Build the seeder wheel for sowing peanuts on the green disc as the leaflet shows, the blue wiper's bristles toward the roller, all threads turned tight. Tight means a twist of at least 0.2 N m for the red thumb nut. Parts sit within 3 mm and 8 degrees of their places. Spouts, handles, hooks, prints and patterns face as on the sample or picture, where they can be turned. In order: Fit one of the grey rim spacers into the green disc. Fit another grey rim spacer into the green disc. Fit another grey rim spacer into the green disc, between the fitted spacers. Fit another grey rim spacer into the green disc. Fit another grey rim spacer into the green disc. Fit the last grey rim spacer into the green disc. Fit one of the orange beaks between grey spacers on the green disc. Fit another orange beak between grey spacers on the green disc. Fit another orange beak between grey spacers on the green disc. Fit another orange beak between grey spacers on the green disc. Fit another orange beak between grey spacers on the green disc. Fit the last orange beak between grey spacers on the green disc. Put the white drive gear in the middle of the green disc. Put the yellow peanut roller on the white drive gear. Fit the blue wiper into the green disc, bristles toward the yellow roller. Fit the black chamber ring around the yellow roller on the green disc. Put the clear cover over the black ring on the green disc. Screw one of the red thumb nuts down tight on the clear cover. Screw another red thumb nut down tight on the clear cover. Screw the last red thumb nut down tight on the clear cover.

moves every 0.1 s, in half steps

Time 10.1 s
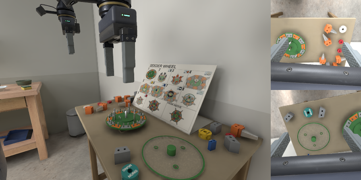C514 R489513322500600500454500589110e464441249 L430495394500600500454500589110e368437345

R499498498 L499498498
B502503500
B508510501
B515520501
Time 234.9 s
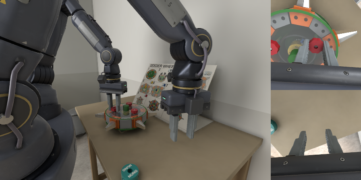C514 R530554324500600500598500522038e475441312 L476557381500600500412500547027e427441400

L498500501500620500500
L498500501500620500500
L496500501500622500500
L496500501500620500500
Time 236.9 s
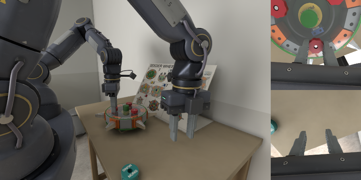C514 R530554324500600500598500522038e475441312 L476558381500600500497500400027e433461434

hold
hold
L499500503500500500512
hold
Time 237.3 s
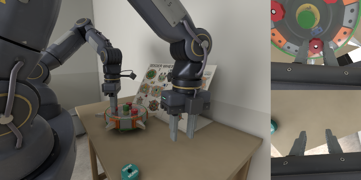C514 R530554324500600500598500522038e475441312 L476558381500600500493500400027e433461435

hold
hold
L497500499500498500500
hold
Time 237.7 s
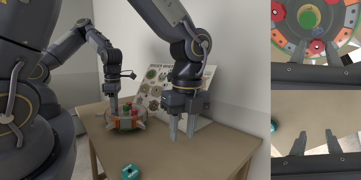C514 R530554324500600500598500522038e475441312 L476558381500600500493500400039e433461435

L497500499500494500500
L497500499500468500500
L497498499500436500500
L499498498500406500500e496480480
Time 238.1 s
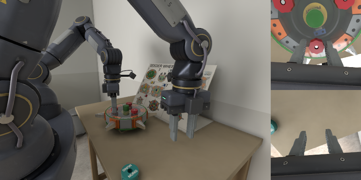C514 R530554324500600500598500522038e475441312 L476558381500600500525500403039e433459433

L500498500500388500500
L498498501500380500500
L497498499502378499500
L497500499502378499500
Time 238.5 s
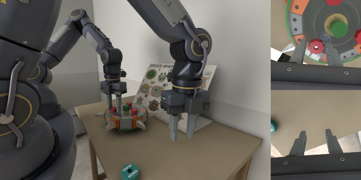C514 R530554324500600500598500522038e475441312 L476558381500600500591500458039e431454426

L497500499500380500500
L498498501500378500500
L498498501500378500500
L499498498500378500500e495484472
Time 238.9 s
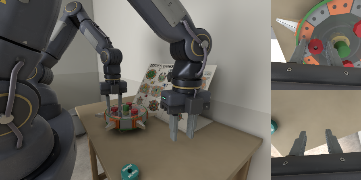C514 R530554324500600500598500522038e475441312 L476558381500600500590500544039e430449419

L497498499500378500500
L498500501500378500500
L498500501500382500500
L499498498500380500500
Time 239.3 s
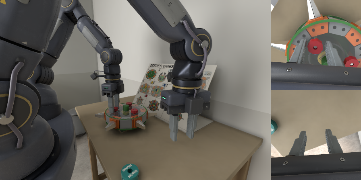C514 R530554324500600500598500522038e475441312 L476558381500600500522500597039e428445412

L497498499500378500500
L498498501500378500500
L498500501500378500500
L498500501500380500500
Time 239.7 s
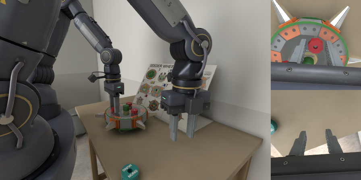C514 R530554324500600500598500522038e475441312 L476558381500600500437500578039e427442404

L497498499500378500500
L497498499500380500500
L497500499500378500500
L498500501500380500500e501494464
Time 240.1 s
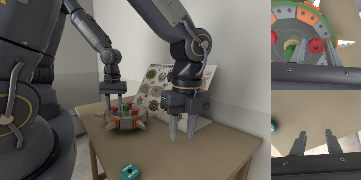C514 R530554324500600500598500522038e475441312 L476558381500600500400500500039e426440395

L498498501502380499500
L498498501500396500500
L497498499500418500462
L498500501500454500500
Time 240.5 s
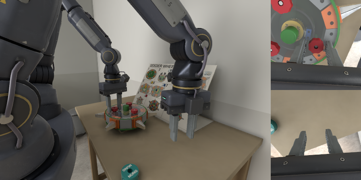C514 R530554324500600500598500522038e475441312 L476558381500600500423500436039e426439388

L498500501500484500500
hold
hold
hold
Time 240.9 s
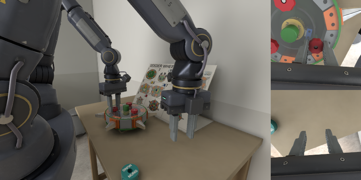C514 R530554324500600500598500522038e475441312 L476558381500600500425500434027e426439387

L498498501500506500500
L498498501500532500500
L498498501500562500500
L498498501500590500500
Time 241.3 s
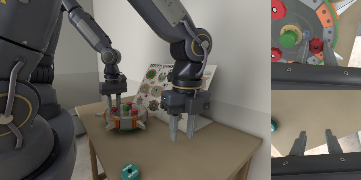C514 R530554324500600500598500522038e475441312 L476558381500600500409500460027e426439389

L498498501500610500500
L498498501500620500500
L498498501500620500500
L498498501499620498500
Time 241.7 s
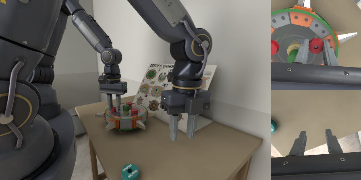C514 R530554324500600500598500522038e475441312 L476558381500600500410500544027e427440398

L498498501499618498500
L498498501500618500500e504514547
L498498501500618500500
L498498501498618501500
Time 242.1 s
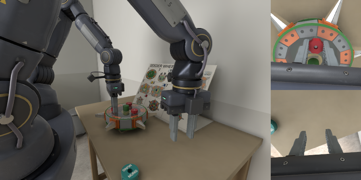C514 R530554324500600500598500522038e475441312 L476558381500600500477500597027e428443407

L496498501498616501500
L496498501500618500500
L496500501500620500500
L496500501498620501500
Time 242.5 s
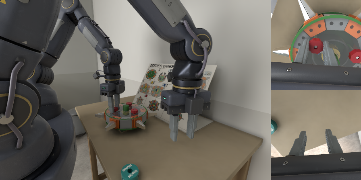C514 R530554324500600500598500522038e475441312 L476558381500600500560500580027e429446414

L496500501498620501500
L497500503500622500500
L497500503500618500500
L497500503501618502500
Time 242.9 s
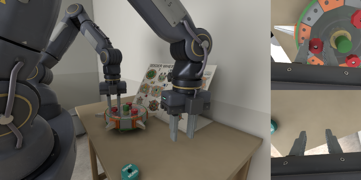C514 R530554324500600500598500522038e475441312 L476558381500600500600500505027e430450421

L497500503501618502500
L499500503501620502500
L499500503500620500500e508532537
L499500503500618500500
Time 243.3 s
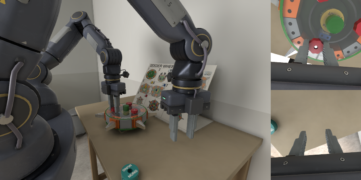C514 R530554324500600500598500522038e475441312 L476558381500600500567500426027e432456428

L499500503500618500500
L499500503500618500500
L499500503502618499500
L499500503502602499500
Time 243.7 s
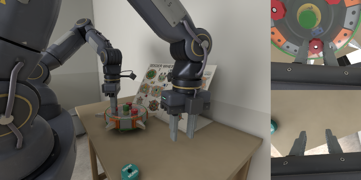C514 R530554324500600500598500522038e475441312 L476558381500600500488500401027e433462435

L499500503502582499500
L499500503502548499500
hold
hold
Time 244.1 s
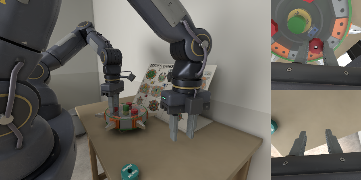C514 R530554324500600500598500522038e475441312 L476558381500600500459500409027e434465437

hold
L498498501502500499512
hold
hold
L498500501500498500500
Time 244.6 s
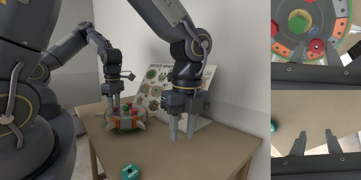C514 R530554324500600500598500522038e475441312 L476558381500600500459500409039e434464437

hold
L497500499
L497498499500482500500
L497498499500452500500e500492494
